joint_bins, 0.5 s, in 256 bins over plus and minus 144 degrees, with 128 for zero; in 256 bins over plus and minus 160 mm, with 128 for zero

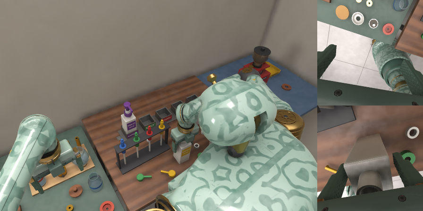R joints 87 41 -103 124 100 -93 121, 370 -148 95, 0 1 -100, -14 -99 -1, 75. L joints 116 73 -88 120 152 -130 96, 388 339 329, 0 0 -100, -1 -100 0, 110. Torso joints 306. Base. Camera -65 345 993, 55 -44 -71, -61 -79 2

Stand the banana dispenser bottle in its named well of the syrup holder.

128 128 128 128 128 128 128 121 128 128 128 128 128 128 128 255 128 128 128 128
